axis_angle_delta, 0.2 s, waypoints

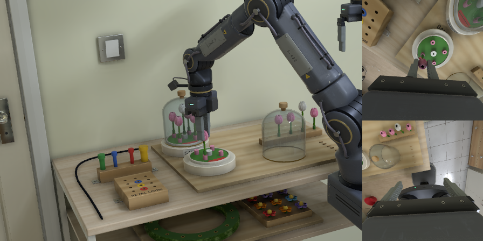R 377 -7 342, 0 0 -100, 0 -100 0, 110. L 415 472 127, -1 0 -100, 69 -72 0, 22. Base. Camera -1097 894 673, 93 -22 -30, -25 -97 -7

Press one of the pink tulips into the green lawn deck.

right position: 0.0 0.0 0.0
left position: 0.0 0.0 -0.5; gripper: 1.7
base: 0.0 0.0 0.0
